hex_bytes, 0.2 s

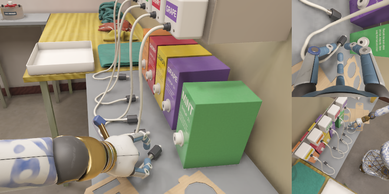R 9 428 412, 50 59 63, 86 -40 -30, 24, tips 0 -20 147, 17 10 147, -17 10 147. Camera 474, 2 53 85, 100 -4 0

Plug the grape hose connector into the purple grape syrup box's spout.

80880E83A800800800D40800800800800800800800800800
